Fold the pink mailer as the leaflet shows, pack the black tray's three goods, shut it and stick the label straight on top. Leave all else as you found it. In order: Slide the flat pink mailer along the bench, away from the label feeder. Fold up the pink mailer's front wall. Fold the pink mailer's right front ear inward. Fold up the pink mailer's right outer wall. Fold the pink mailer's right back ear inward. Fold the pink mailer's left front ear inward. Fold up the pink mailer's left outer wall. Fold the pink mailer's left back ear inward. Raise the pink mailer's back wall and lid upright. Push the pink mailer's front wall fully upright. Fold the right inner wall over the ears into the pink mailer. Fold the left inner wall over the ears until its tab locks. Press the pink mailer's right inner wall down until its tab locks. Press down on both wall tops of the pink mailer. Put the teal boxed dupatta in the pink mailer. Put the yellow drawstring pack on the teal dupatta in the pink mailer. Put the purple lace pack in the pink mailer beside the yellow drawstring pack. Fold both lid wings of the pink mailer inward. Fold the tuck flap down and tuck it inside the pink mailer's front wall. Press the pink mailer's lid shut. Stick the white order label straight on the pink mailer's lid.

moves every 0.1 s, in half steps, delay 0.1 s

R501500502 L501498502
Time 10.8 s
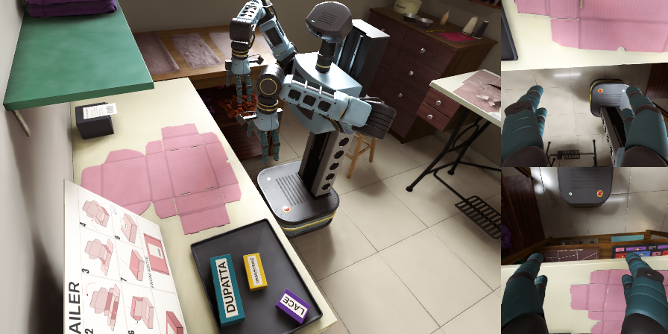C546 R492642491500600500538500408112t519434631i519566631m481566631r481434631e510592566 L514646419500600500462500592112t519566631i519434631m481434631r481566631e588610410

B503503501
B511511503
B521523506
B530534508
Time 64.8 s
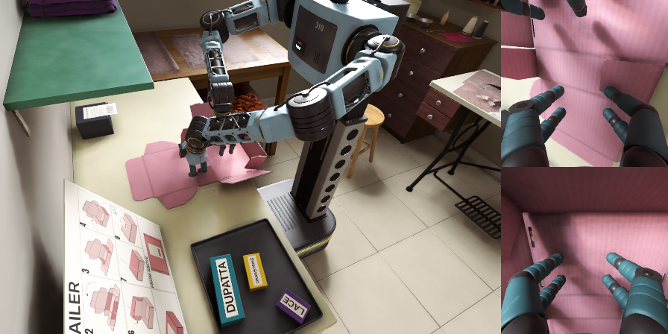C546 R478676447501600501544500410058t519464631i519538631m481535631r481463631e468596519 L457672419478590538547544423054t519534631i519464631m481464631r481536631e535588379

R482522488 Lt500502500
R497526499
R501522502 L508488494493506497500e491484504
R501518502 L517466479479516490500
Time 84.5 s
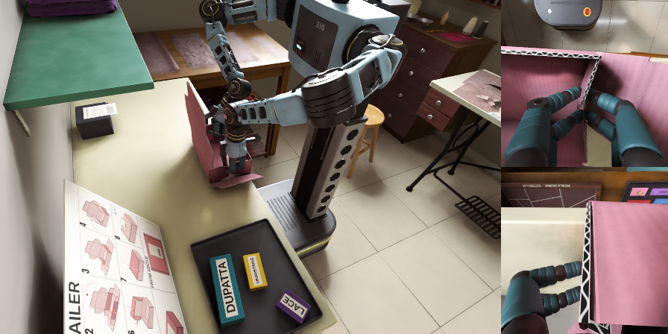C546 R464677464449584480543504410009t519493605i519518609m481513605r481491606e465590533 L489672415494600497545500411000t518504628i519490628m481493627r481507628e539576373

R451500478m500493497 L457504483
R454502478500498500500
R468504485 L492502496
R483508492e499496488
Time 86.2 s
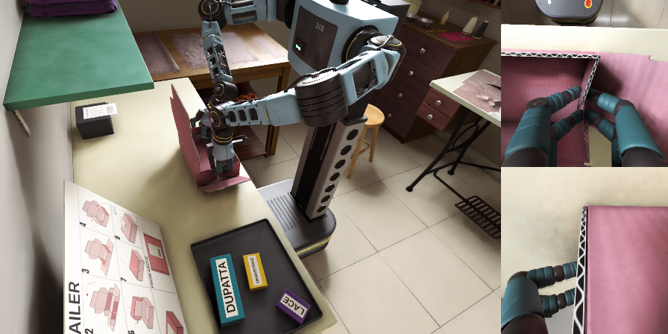C546 R454679459452585479544503410010t519491605i519517608m481514604r481490605e465589531 L481672411494600497545500411000t518504627i519490628m481493627r481507628e537577375

Rt500500499i500497500
Rm500499500
Rm500496500r500500499
hold
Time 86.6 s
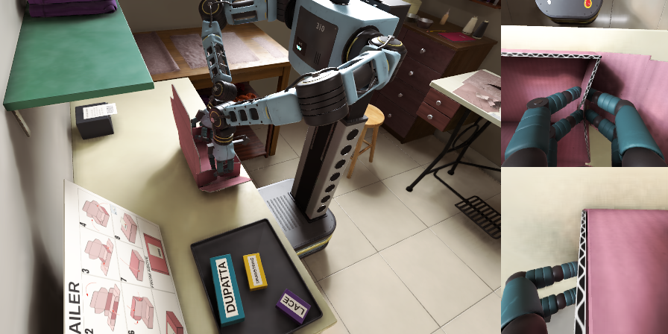C546 R455680459454587479545502410009t519490605i519516608m481515604r481490605e465589531 L481672411494600497545500411000t518504628i519490628m481493627r481507628e537577375

R498514501t500501498 L497500499
R499506503
R498504501i500499499m500497499
Rt500502498
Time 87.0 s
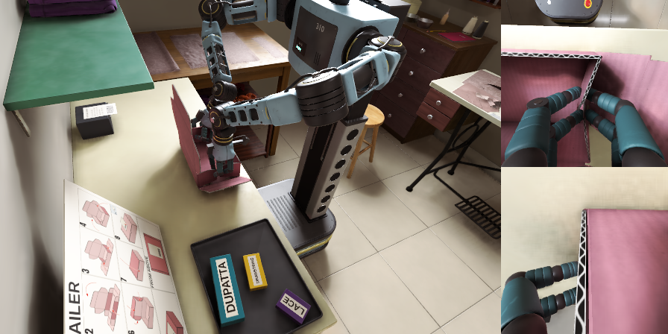C546 R455679459454586479545502410009t519490605i519515608m481513605r481489604e465589531 L481672411494600497545500411000t518504628i519490628m481493627r481507628e537577375

Ri500498499
R501506502500502510500m500497498
Rt500502497m500496497
Rr500501499
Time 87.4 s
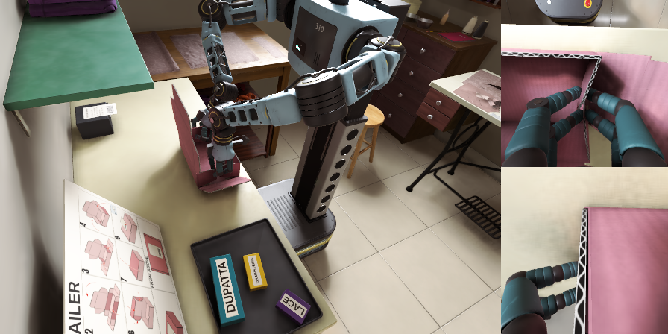C546 R455679459452585479544503410008t519491605i519515608m481513605r481489604e465589531 L481672411494600497545500411000t518504628i519490628m481493627r481507628e537577375

Lt500492495i500509496m500510495r500489495
Lt500497499i500503499m500503499r500496499
Rm500496496 Lt500501500i500499500m500499500r500501500
Ri500498499r500502499 Lt500503500i500497500m500497500r500503500
Rm500495496 Lt500504500i500495500m500495500r500505500
Lt500515502i500487502m500487502r500513502
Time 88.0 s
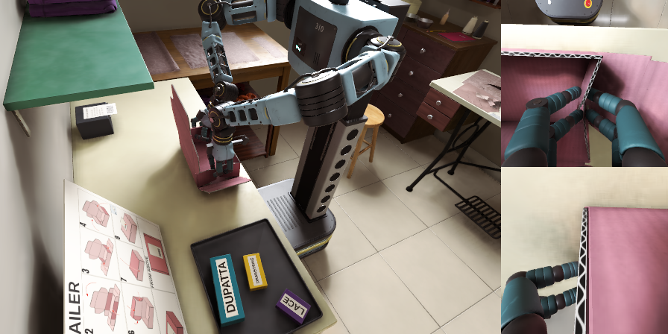C546 R455679459452585479544503411008t519491605i519515608m481512605r481489604e465589531 L481672411494600497545500411002t518506628i519488629m481492628r481509628e537577375

Rt500502496m500495496 Lt500515502i500489502
Lt500512502i500494502m500490503r500509502
Ri500498499 Li500498501r500505501
Lm500497501
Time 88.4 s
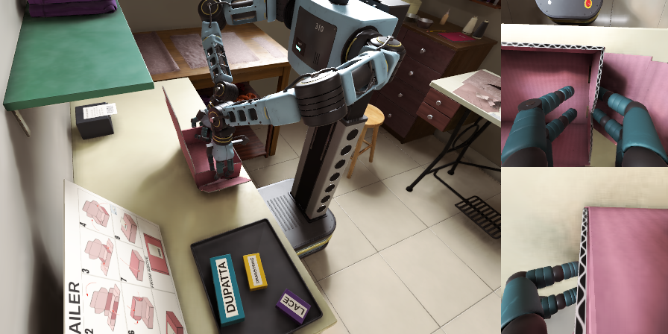C546 R455679459452585479544503410008t519491605i519515608m481512605r481490604e465589531 L481672411494600497545500411027t518521630i519478630m481480630r481520630e537577375

Rm500495495
hold
hold
Rt500502495
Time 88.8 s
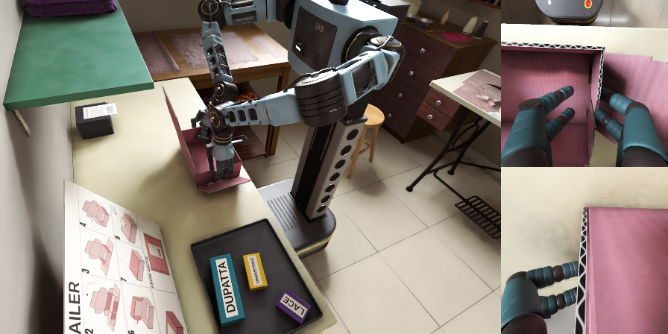C546 R455679459452585479545503411008t519491605i519515608m481512604r481490604e465589531 L481672411494600497546500411029t518522631i519477631m481477631r481522631e537577375

Rm500494495 L502496499
L504478495504500499500
L506456491507502500500
Ri500498499r500502499 L507440488511504498500
L507434485512504497500
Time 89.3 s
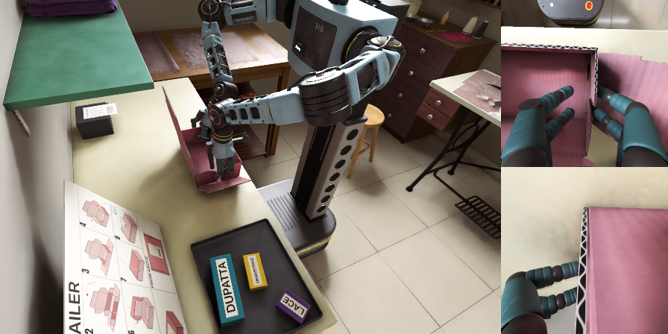C546 R455679459452585479544503411008t519490605i519515608m481512604r481490604e465589531 L481668410494600500545502411029t518522631i519477631m481477631r481523631e539575374

L507432485512504497500e530472477
Rt500503494m500494494 L507436485512504497500e530474480
L505456489509504499500e520482486
hold
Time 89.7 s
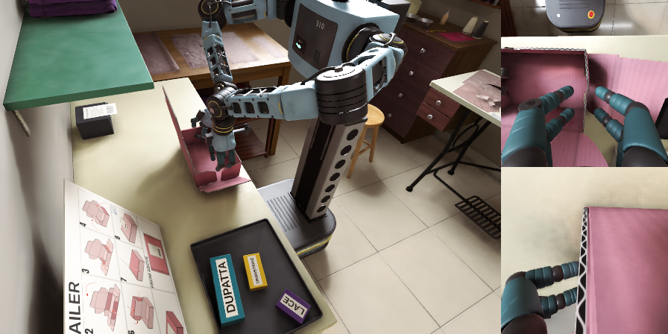C546 R455679459452585480544504410008t519490605i519515608m481512604r481490604e465588531 L483656408496600507543508410029t518522631i519477631m481477631r481523631e544570369

hold
Rr500503499
L501500502
hold
Rt500503493
Lt501503501i500497501m500497501r500503501
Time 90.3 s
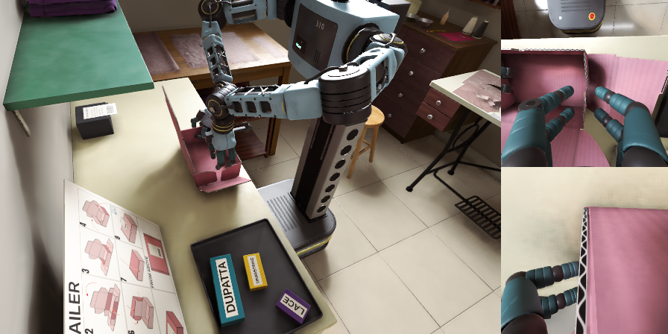C546 R455679459452585480544503410008t519490605i519515608m481512604r481490605e465588531 L483655408496600508542509410029t518522631i519477631m481477631r481523631e546570368

Rt500504493 Lt501513503i500487503m500487503r500513503
Lt500526503i500472503m500472503r500528503
Lt500535500i500464500m500463500r500537500
Lt500531498i500467498m500467498r500533498
Rt500503493 Lt500520497i500479497
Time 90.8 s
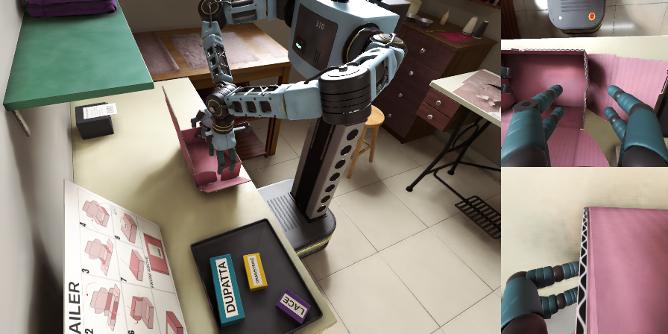C546 R455679459452585480544503410007t519491605i519515608m481512604r481490605e465588531 L483655408496600508542509410075t519546634i519455634m481455634r481545634e546570368

Rr500502498
hold
Rt500503492m500494494 Lm500499499
L506498491t500488500i500511499m500512499r500489499
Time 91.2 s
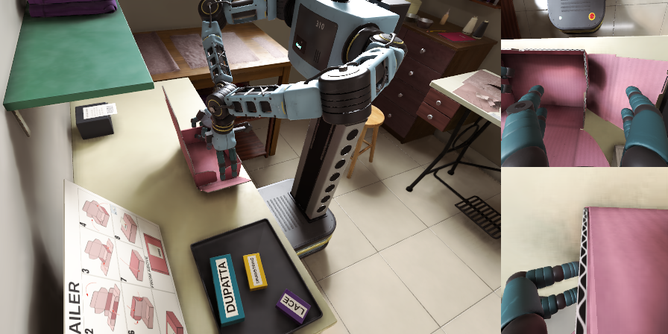C546 R455679459452585480544504410008t519491605i519515608m481512604r481490604e465588531 L483655408496600508542509410112t519566631i519435632m481434632r481566632e546570368

Rr500503498 L514496474
Ri500498498 L521492459t500489499i500510499r500490499
Rt500504492 L523492453t500490499i500510499m500510499r500490499
L525492451501500502500t500489498i500512499m500512499r500488500
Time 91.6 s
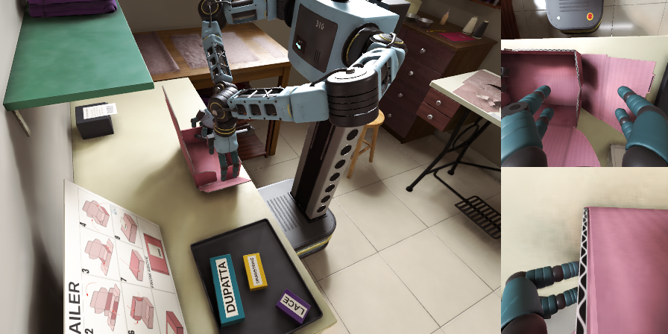C546 R455679459452585480544503410008t519490605i519515608m481512604r481490604e465588531 L485654403496600508542509410092t519553631i519446631m481446631r481555631e549569367

L525494451504500502500t500487491i500512494m500512494r500488495
Rt500504491i500498499 L524494450509500503500t500485486i500514488m500513488r500487489
L524496450513500505500t500494491i500507491m500507491r500490489
L524498450515500507500t500495493i500506492m500506492r500495492
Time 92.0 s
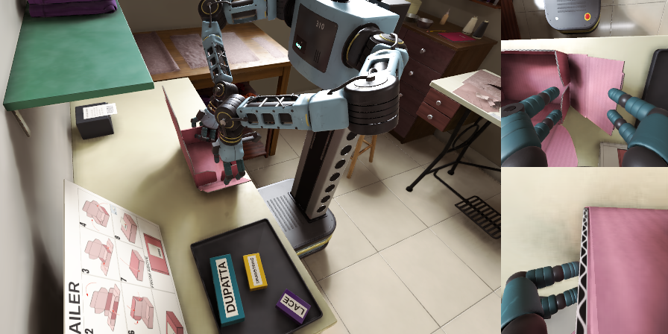C546 R455679459452585480544503410007t519491605i519515607m481512604r481490604e465588531 L489653395494599512542513410059t519536621i519461624m481460624r481540625e557570362

L524498450515500507500t500497496i500506493m500506493r500495493
L522500451515500507500t500498500i500503500m500503500r500498500e547504487
L519500450515500507500t500491497i500513496m500513496r500486496e545510488
L519504450515500507500t500497499i500504499m500504499r500496499e542512491
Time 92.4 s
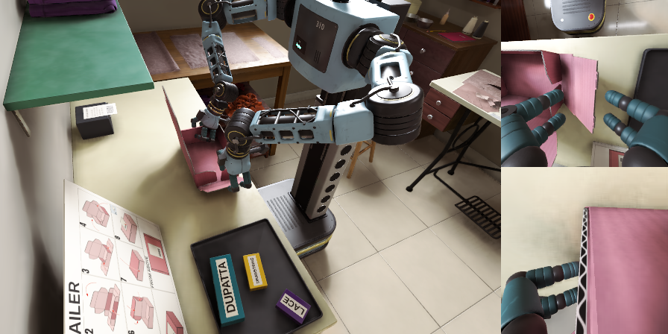C546 R455679459452585480544503410007t519491605i519515607m481512604r481490604e465588531 L493653386490597521541523412051t519533617i519466619m481466619r481534619e567572359

L518504449516500506500t500492496i500512495m500512495r500488495e539514493
L518510449516502506500t500504500i500496498m500496498r500504498
L517512450516502509500
Rt500504490 L514520454515500507500t500505501
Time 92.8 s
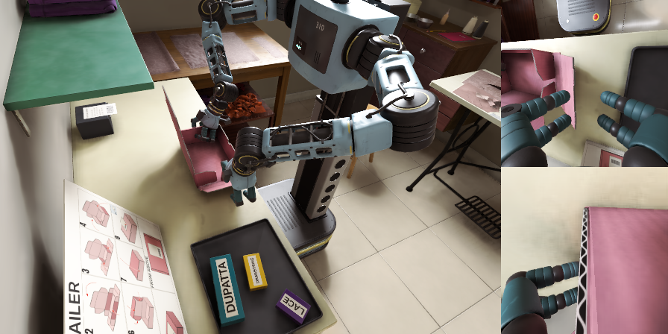C546 R455679459452585479544503410007t519491605i519515607m481512604r481490604e465589531 L496654377487594530539533414039t519529615i519473615m481473615r481527616e574574357

L511532463515500507500
L507544478515500507500
L499552496515500507500
L496556508515500507500
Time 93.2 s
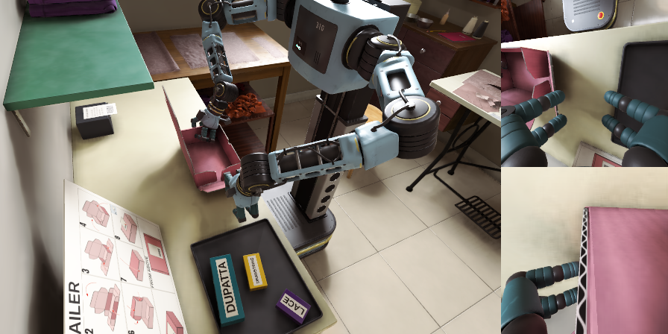C546 R455679459452585479544503410007t519491605i519515607m481512604r481490604e465589531 L497660372483590539537543418047t519532615i519468615m481468615r481532616e576578357

L492558517515500507500
L491542526516500509500
L484512537518500509500e483514504
L477486555520500511500
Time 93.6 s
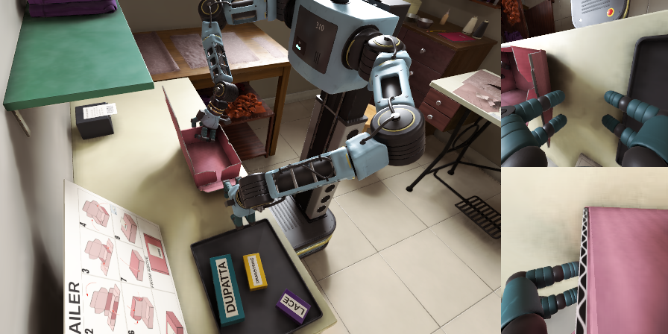C546 R455679459452585479544503410007t519491605i519515607m481512604r481490604e465589531 L496668375479586547535552422047t519532615i519468615m481468615r481532616e574583358

L470472569522500511500
L467468579524500510500
Rt500504489m500494494r500504498 L464472583524500510500i500499501
L465472580518500509500m500499501
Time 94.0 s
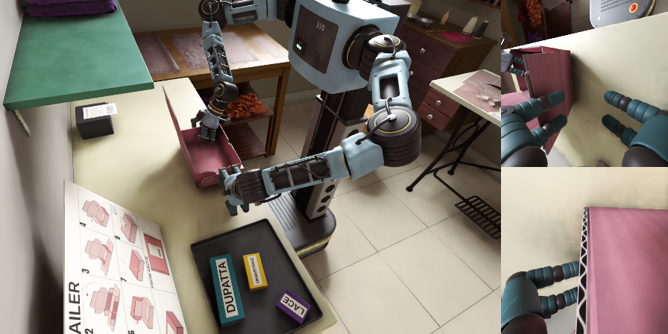C546 R455679459452585479544503410007t519491605i519515607m481511604r481490604e465589531 L490664386474577558532564430047t519532615i519468615m481469615r481532616e572585358

L467478579
L468488578497500499500e461490507
L467500576483500492500
L470510566471500486500
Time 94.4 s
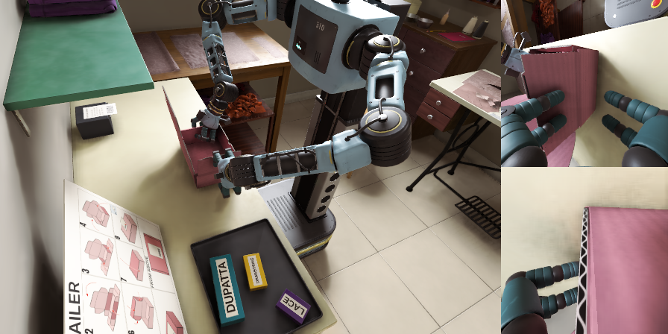C546 R455679459452585480544504410008t519491605i519515607m481511604r481490604e465589531 L484661400472574562530568433048t519532615i519468616m481468616r481532616e568586359

Rr500504497 L479518554465500485500
L486522539461500483500
Rt500504488 L490524528460500481500m500499500
Ri500498499 L493524522458500481500
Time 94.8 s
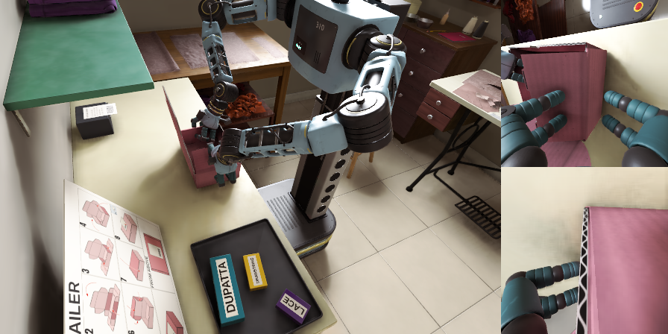C546 R455679459452585480544504410008t519491605i519515607m481511604r481490604e465589531 L481664408479587546536550421047t519532615i519469615m481469615r481532616e557580362

Ri500498500 L496522515456500482500
Rt500505488 L497520509455500480500
Rm500494495 L497518507455500480500e434482548
R499508503i500499499 L498514504463500484500e446494542
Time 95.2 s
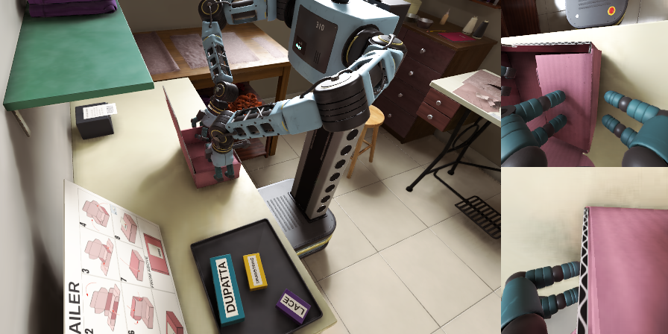C546 R455679459452585480544504410008t519491605i519514608m481511604r481490604e465589531 L480668410490597523540525412047t519532615i519469615m481468615r481532616e545574369

L500510500476500490500i500498501e470506523
Le488506511
hold
Rt500505488
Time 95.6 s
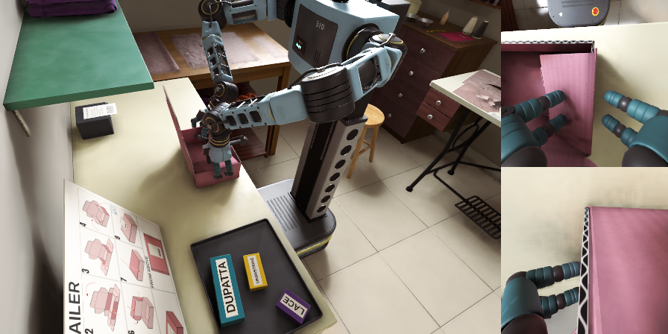C546 R455679459452585480544504410008t519491605i519515608m481511604r481490604e465588531 L480669410495599510541511409047t519532615i519468615m481468615r481532616e539573373

Ri500498499
hold
Rt500504488r500503497 L500504500494500502500t500495496i500505496m500505496r500495496
L500510500486500507500e497508502
L497514499479500512500t500496496e495508503
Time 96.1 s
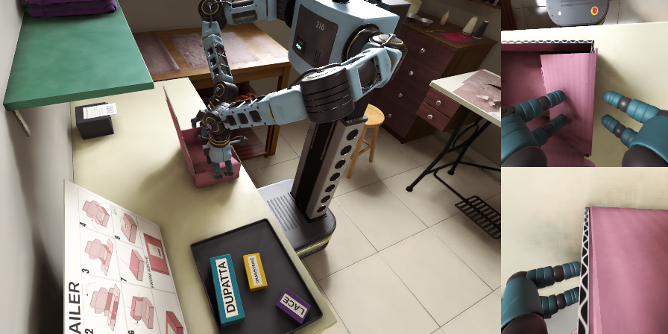C546 R455679459452585480544504410007t519491605i519515608m481511604r481490604e465588531 L480669410495600508541510409043t519529614i519470614m481470614r481530614e538573374

L499516498475500517500t500497497i500503497m500503497r500497497e492510506
L499518496475500520500t500497498i500501500m500503498r500497498e493508505
Re502512496 L501522494476500526500t500497499i500499501m500503498r500497498e507520495
L503522491480500531500t500496499m500503498r500497498e519534485
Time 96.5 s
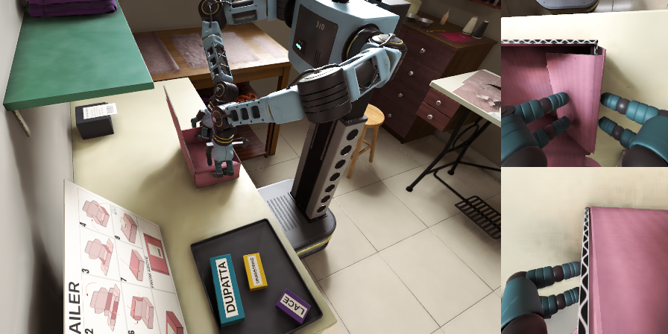C546 R455679459452585480544504410008t519491605i519515608m481511604r481490604e465588531 L479671410485599495540501408035t519525610i519474610m481474610r481526611e538574374

L504522488482500534500t500496499i500499501m500503499r500497499e525538480
L504520488485500535500t500494499m500504499r500497499e520534486
L502516492483500531500t500495500m500505500r500495500
Ri500498498 L503514493482500530500t500495500m500505500r500495500
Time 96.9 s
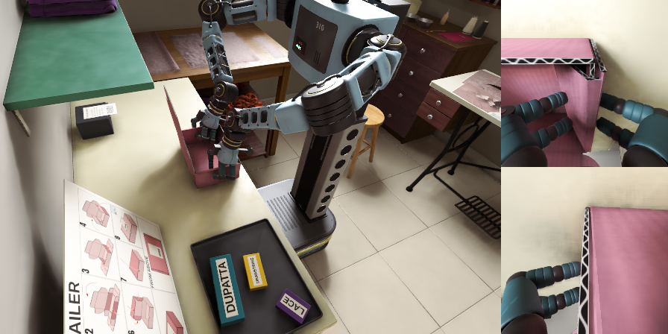C546 R455679459452585480544504410008t519491605i519515608m481511604r481490604e465589531 L479675408466593485540500408030t519520609i519473611m481478609r481523609e541579372

L502512496480500528500t500495500m500505500r500495500
L502510496481500522500t500495500m500505500r500495500
Rt500504488 Lt500495500m500505500r500495500
Ri500498499 L501504497495500506500t500501500m500499500r500495500
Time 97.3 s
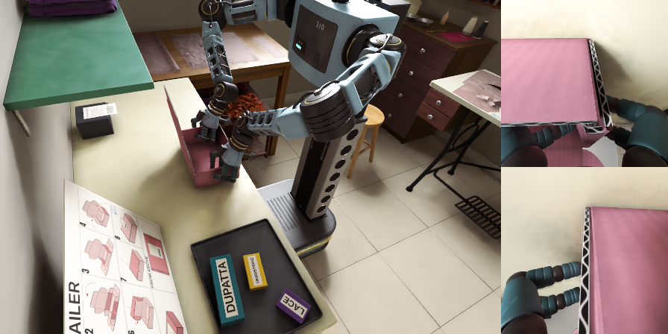C546 R455679459452585480544504410008t519491605i519515607m481511604r481490604e465589531 L478676407453585476540496409025t519514609i519473611m481483609r481517609e541583372

Lt500501500m500499500r500495500
Rr500504498 Lt500498499i500504499m500504498r500497498
Lt500493496i500511495m500510494r500492494
L502502499t500490493i500516491m500515490r500488490
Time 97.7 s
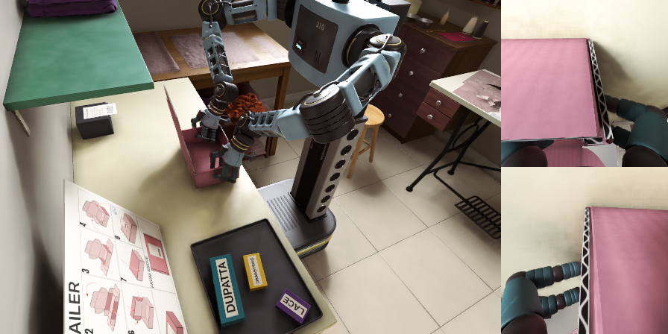C546 R455679459452585480544504410008t519491605i519515607m481511604r481490604e465589531 L478676407452584475540496409024t519514609i519474611m481483609r481514609e541584372

L502500499i500515492m500514490r500487490
L503500501i500511494
Rm500494496 L501504502t500494496i500507497m500511493r500490493
L501510504t500495497i500502499e504518499
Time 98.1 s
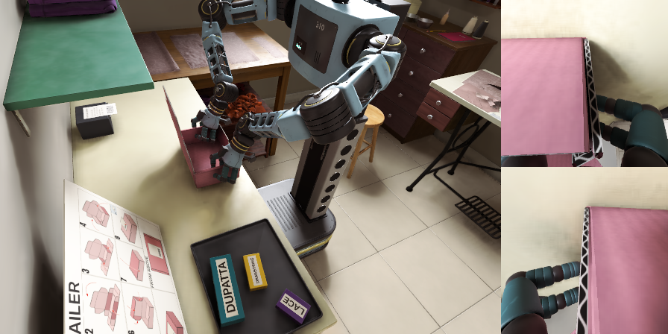C546 R455679459452585480544504410008t519491605i519515607m481511604r481490604e465589531 L478677407452584475540496409007t519509606i519486606m481489606r481510606e541584372

L501512504t500496498i500499502r500493495e507526500
Ri500498499 L501514504e507526500
L501518504
Rm500494495 L501520504
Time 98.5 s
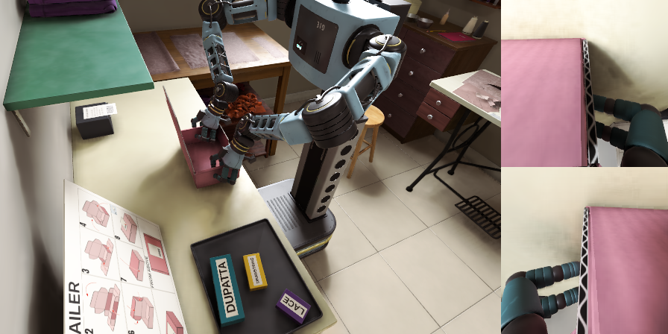C546 R455679459452585480544504410008t519491605i519515607m481511604r481490604e465589531 L478677407451584475540496408006t519508605i519486607m481490605r481509605e543587372

Rr500504497 Li500504497m500508495
hold
hold
R502506499499506506500t500501488i500501499m500497495r500501497 L502516506t500498499i500501499m500504498r500496498
R506506498499508506500i500502499m500498495r500500497 Lt500499500i500499501m500500501r500500501
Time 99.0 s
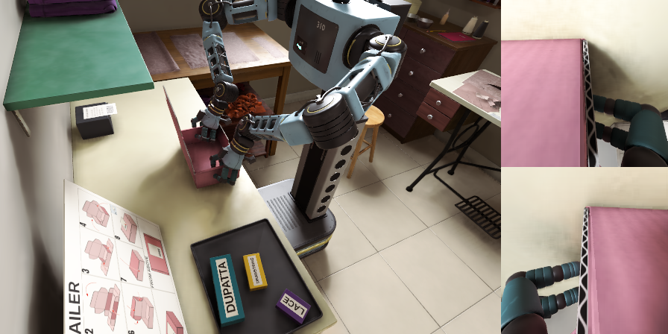C546 R455679459452585480544504410008t519491605i519515607m481511604r481490604e465589531 L478678407451584475540496408005t519508605i519487606m481490604r481509604e543587372

R506510498499508506500m500498496 L502518506t500502500i500497501m500498500r500502500
R504514499t500501496i500502500m500498496r500500498 L502518506t500504500i500495501m500496501r500504500
R504518499t500502498i500502501m500499498r500500499 L501520504t500504500i500495501m500495501
R504522499t500502498 L501524502i500498500m500497500r500502500
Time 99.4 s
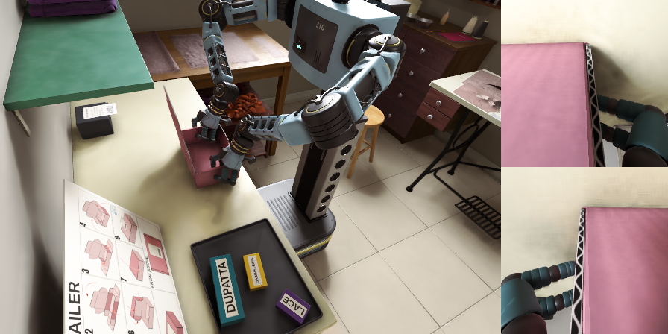C546 R455679459452585480542502409014t519486606i519517607m481512602r481489603e465589531 L478679407452585476539497408012t519512606i519484607m481487605r481513605e543588372

R503526498m500499498r500499500 L501526502m500499500r500501500
R502528499m500500498 L500528500i500501500
Rt500501499m500500499r500499501 L499528498
R499528498m500500499
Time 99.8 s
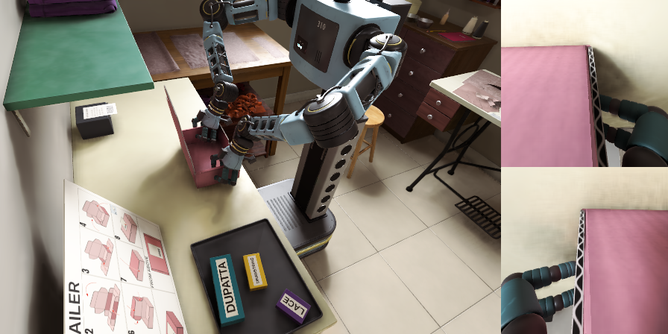C546 R456679459454586479543501410014t519487606i519518608m481513603r481488603e465589531 L479679408454586479538498408015t519514606i519483607m481485605r481515605e543588372

Rm500501500
Rm500501501r500500501 L498526497
hold
Rm500501501r500500501
R498528497 Lt500499498
hold
Lt500498498
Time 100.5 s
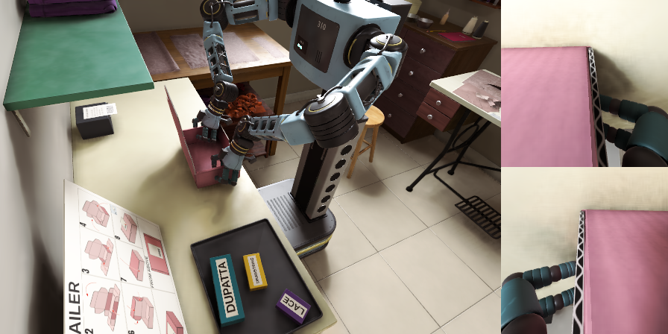C546 R456680459455587479543501410014t519488606i519518608m481514604r481487604e465589531 L479680408454586479538498408015t519514606i519483607m481485605r481515605e543588372

R497530495 Lt500498497r500499499
hold
Lt500498497
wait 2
R496520498t500491501i500506501m500507503r500492502 Lt500506499i500494501m500493502r500506502
R497512499t500490502m500508504r500491503 Lt500509500m500492503r500509504
R499502498t500491502m500508504r500491503 Lt500509501i500494502m500492503r500511505
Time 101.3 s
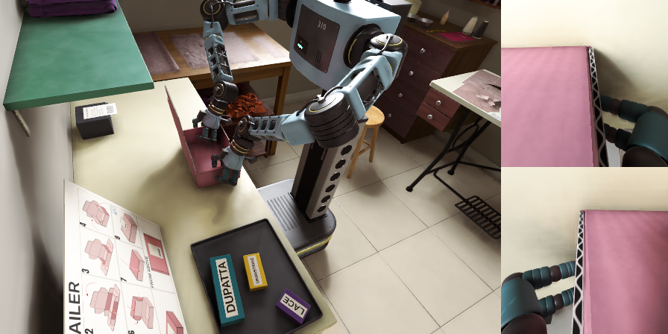C546 R457680459455587479543501410016t519486606i519518608m481515604r481486605e465589531 L479680408454586479538498408017t519515606i519482607m481484605r481516605e543588371

R500496500t500495502i500503501m500505503r500494503 Lt500504501r500506503
R502496499m500503502 Lt500501501i500498501r500502501
R502498499 Lm500499501
Lt500500501m500499501
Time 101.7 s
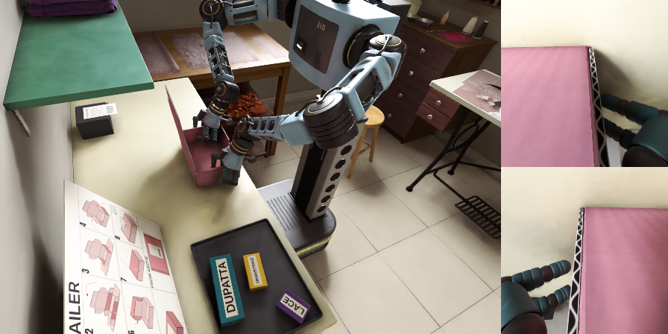C546 R457678459452585480542503409031t519477609i519524609m481523608r481477608e465590531 L479680408454587479538498408031t519524608i519477609m481477608r481525609e543588371

hold
R500508500
R500514500m500501500
R500520500
